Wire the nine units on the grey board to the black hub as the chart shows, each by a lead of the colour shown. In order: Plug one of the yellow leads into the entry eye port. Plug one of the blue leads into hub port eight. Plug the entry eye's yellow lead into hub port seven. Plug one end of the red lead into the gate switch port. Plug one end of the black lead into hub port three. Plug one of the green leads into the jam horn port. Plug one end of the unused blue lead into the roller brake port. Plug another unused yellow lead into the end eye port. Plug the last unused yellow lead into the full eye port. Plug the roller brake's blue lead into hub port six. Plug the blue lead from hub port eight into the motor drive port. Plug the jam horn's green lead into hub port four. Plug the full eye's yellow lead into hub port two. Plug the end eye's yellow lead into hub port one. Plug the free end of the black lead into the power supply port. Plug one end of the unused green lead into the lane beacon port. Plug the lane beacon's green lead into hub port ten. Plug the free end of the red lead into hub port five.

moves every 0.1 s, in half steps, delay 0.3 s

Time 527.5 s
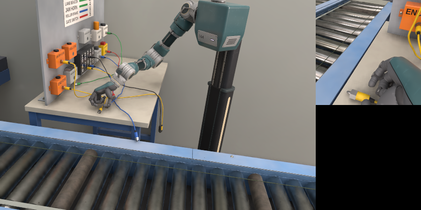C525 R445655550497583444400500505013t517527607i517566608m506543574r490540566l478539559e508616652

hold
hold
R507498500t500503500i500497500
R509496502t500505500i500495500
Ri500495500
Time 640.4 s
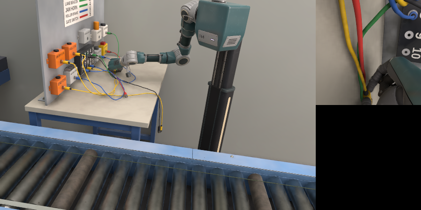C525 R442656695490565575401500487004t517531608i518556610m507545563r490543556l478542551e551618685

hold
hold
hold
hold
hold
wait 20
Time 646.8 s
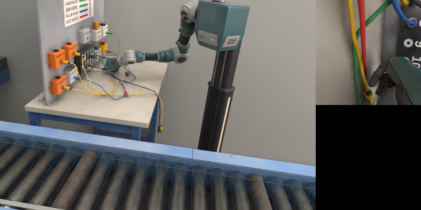C525 R436656695481565574403500475013t517527606i517567607m507543574r490540566l479539560e548616688

hold
hold
hold
hold
hold
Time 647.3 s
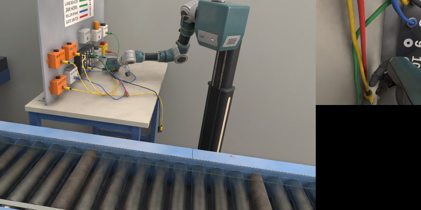C525 R436656695481565574403500475013t517527606i517567607m507543574r490540566l479539560e548616688

hold
hold
hold
R503498500t500503500i500496500
R506496499t500504500i500495500
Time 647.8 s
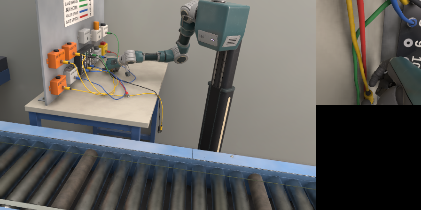C525 R436656695481565574403500475013t517527606i517567607m507543574r490540566l479539560e548616688

Rt500504500
Rt500503500i500495500
Ri500495500
Rt500502500
Rt500499500i500499500
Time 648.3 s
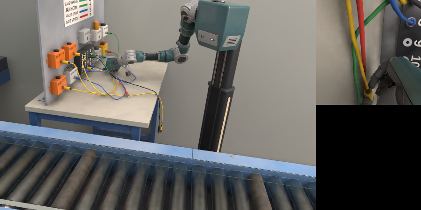C525 R437655695481565574403500475006t517531606i518562608m507543574r490540566l479539560e549615689

Rt501504498i501495498m500500499r500500499l500500499
Rt501509496i502491495m500500497r500500497l501500497
Rt501512494i502488493
Rt501512494m500500497r500500497l501501497
Rm500500497r500500497l501501497
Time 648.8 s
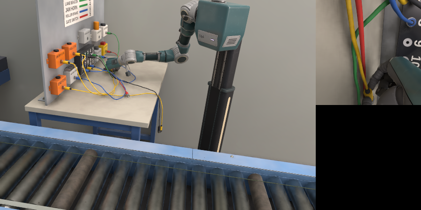C525 R436655695481565574403500475003t518533606i518558608m507543573r490540565l479539558e549615688

Rt501515492i503485491m500500497
R501496498t503524484i505477483m500500497r500500497l500500498
R501494498t504530478i507472477m500500497l500500498
R501488498t504530477i506472475m500500497r499500497
R501482498t505531477i507471475m500500497r499501498l500501498
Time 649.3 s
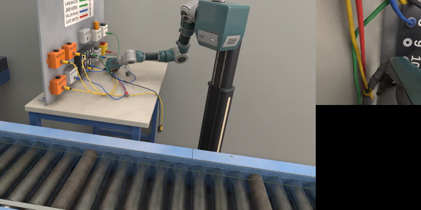C525 R436655695481565574403500475003t518533606i519559608m507543568r491540560l479540554e549615689

R501474498e493490515
R503470500t505530476i507470474m500501498r500501499l500501499
R503476500
Rm500501499r500501499l500501499
hold
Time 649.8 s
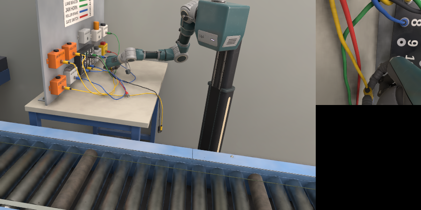C525 R436650695481565574403500475002t518535607i518560609m507544564r490541557l479541552e548614691

hold
R501482496r500501499
R502462491501498498500
R502434484505490494500
R505416476508480486500
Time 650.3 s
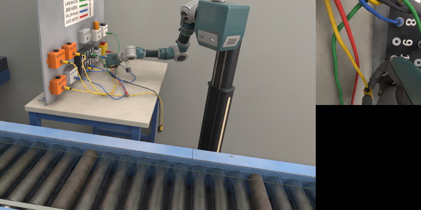C525 R437648695481565574403500475002t518535607i518560609m507545563r490542556l478542551e548613691

R509408464509472484500
R511412456508470483500
R516420449508468483500
R517428445507468485500e470450540
R516442442505466486500
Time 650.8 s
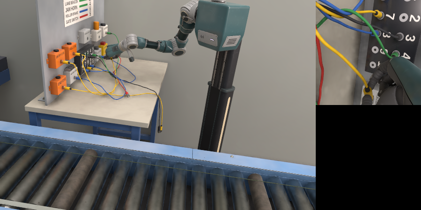C525 R438628688474563574410512459002t518535607i518560609m507545563r490543556l478542551e543605701

R513452440504466488500
R506462439503466490500
R499470439502466491500
R492484441500464493500
R488494443502464494500
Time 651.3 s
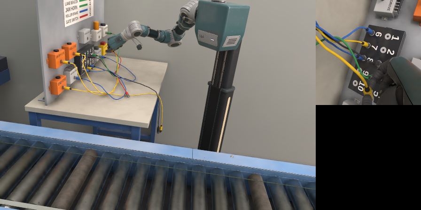C525 R440613673460562567428524434002t518535607i518560609m507545563r490543556l478542551e536594709

R482502448501464496500
R474506452501464496500
R468512460499464494500
R461514468501464496500
R457514480500464497500
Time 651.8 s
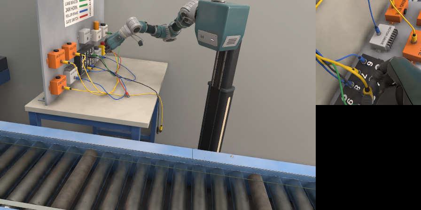C525 R436612658444564553454529416002t518535607i518560609m507545563r490543556l478542551e528587711

R454512488500464497500
R452512494500464497500
R451512498500468500500
R459508501500480500500
R472504501
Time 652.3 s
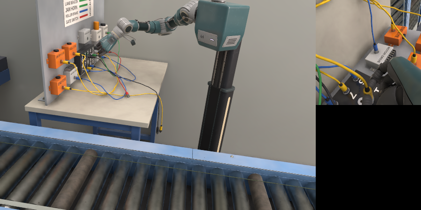C525 R423616652432565533484531406002t518535607i518560609m507545563r490543556l478542551e519578713

R484500501
R492502501
R497500500
hold
hold
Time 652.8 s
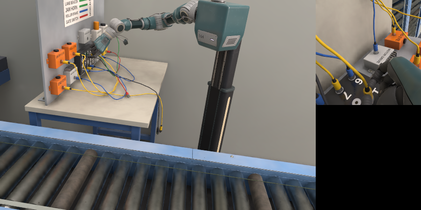C525 R415618653429565527492531405002t518535607i518560609m507545563r490543556l478542551e514573712

hold
hold
hold
R504498498
Rt503529476i507469473
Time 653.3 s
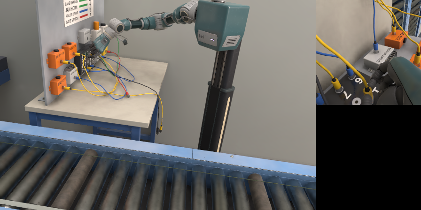C525 R415618653429565527492531405002t518535607i518560609m507545563r490543556l478542551e513572712

hold
hold
hold
Rt506527478i507468472
hold
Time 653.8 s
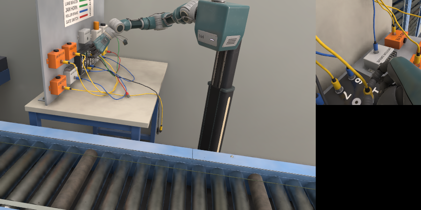C525 R415618653429565527492531405002t516536606i519561609m507545563r490543556l478542551e513573712

hold
hold
Rt506524482i507469474m500501499
R502504501t505521486i506472479m500501498r500501498l500501499
R496518505500502500500t505517490i505475483m500501497l500501498
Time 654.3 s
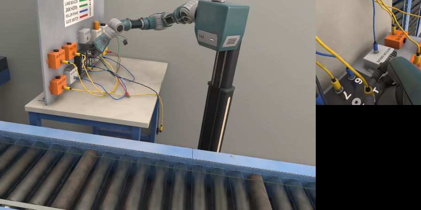C525 R415618653429565527492531405001t515537605i519561609m507545563r490543556l478542551e513573712

R492530511500504500500t504513492i504479486
R487536513500506503500t504513493i504481488m499500500l500499500
R490532510500506503500
R496518505t502516491m500499502r499500501l500500501
hold
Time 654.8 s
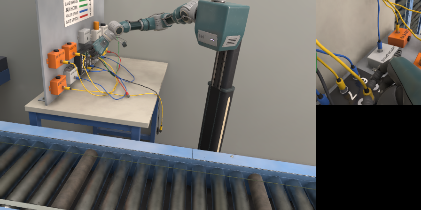C525 R413623655430565529490531405004t517534607i518558609m507546560r490543554l478543549e513574711

hold
hold
hold
hold
hold
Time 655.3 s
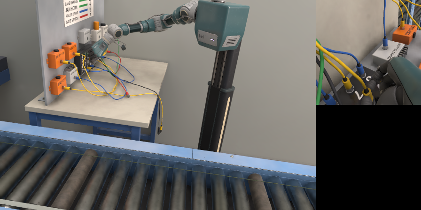C525 R412626655430565530488531406004t518533607i518558609m506545562r489543555l477542550e513575711

hold
hold
R504498498499500492500e484478501
R505498496498500483500
Rt501518489i504482488l501499501
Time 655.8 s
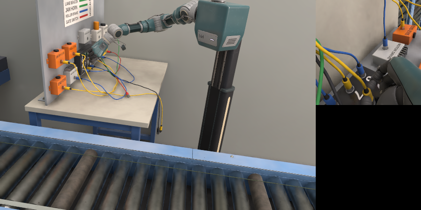C525 R412626655430565530488531406004t518533607i518558609m506545562r489543555l477542550e513575711

R504498498499502494500
hold
R503496500500500500500
hold
hold
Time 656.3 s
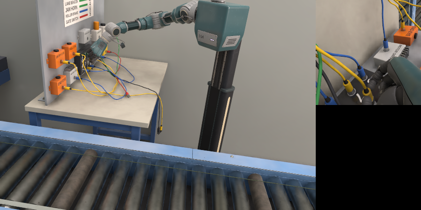C525 R413626655436571530490531405003t517533607i518558609m506545562r489543555l478542551e509571711

R498500499
R496500499500502500500
R494498498
R494498498
R493498500
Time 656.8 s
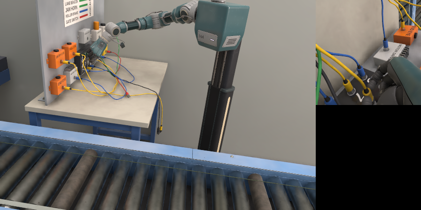C525 R412626655436571530490531405003t517533607i518558609m506545562r489543555l478542551e509570710

R490498503t501521487i504480485
Rt502524484i505477482
Rt502526482i505475480
R494498501t503529479i506473477
Rt504531476i507471474
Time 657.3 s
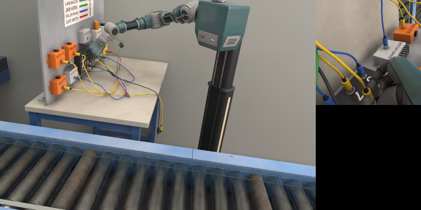C525 R411626655436571530489531405003t518533607i519558609m506545562r489543555l478542551e507570709

hold
R492498501
R489496502t503530476
R487496500
R484496501
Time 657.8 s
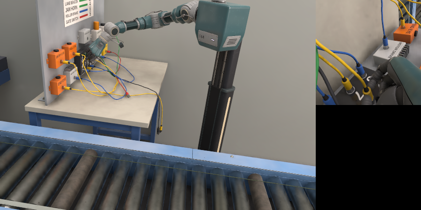C525 R410626655436571530490531405003t518535607i518559609m506545562r489543555l478542551e507570709

R483496502
R484496505
R488498503
R492500501t504521485i506475480
Rt505522484i506476482
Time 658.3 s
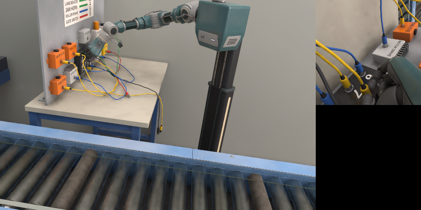C525 R408625655436571530490531405000t518543601i519554605m506545562r489543555l478542551e506570709

R506498499t505523483i506475481
Rt505525480i506475478
Rt506526479i507474477
Ri507474476
Rt505525479i506475477l500501500
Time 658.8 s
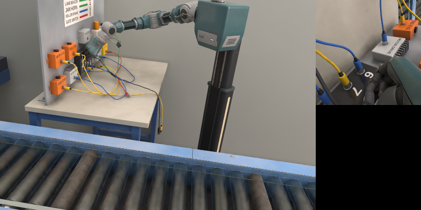C525 R407626656436571530489531405000t518543604i519551607m507545562r489543555l478542551e505570708

Rt504521482i506478481m500501498r500501498l500501498
Rt504517486i505482485m500501497
R507494498t503514488i504484487m500500498l500500499
R519486495t501505493i502494493m500498503r500498502l501498502
R539476495494500498500t500491500i500509500m500498507r500497508l502497505
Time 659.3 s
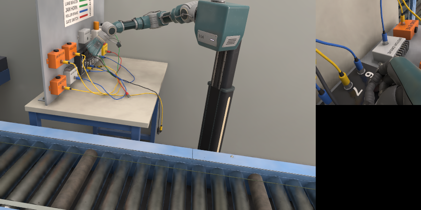C525 R407626656436571530489531405000t517543605i519551607m507546560r490544554l477543549e505570708

R561470499486502495500t500483502i499518502m500499513l501497510
R578472509479502491500t500483504i499517504
R583486523476502492500t500490502i499510502r500500502l500500505
R581506532475502493500i499502500m500500503r500500502
R579526532473502499500t500501500
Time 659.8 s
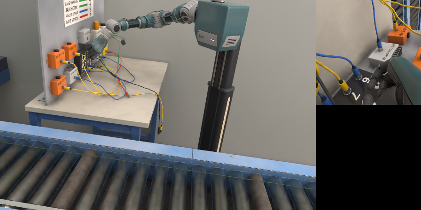C525 R418621655439575524490523403012t517528605i519566608m507543572r490541562l478539558e515572713

R574532529475502503500i500498499r500500502
R560528520482502504500t500502500i500498500r500500502
R542520512490502503500
R520512503r500500502
hold
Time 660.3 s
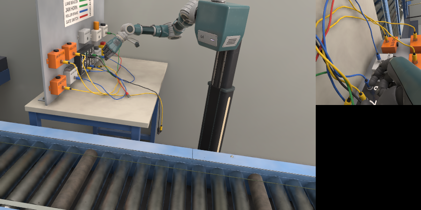C525 R437626663439579508488502401014t518527606i518567608m507543574r490541564l478539559e541587715

Ri500499500
Rt500501501
hold
Rt500501500
R500498497
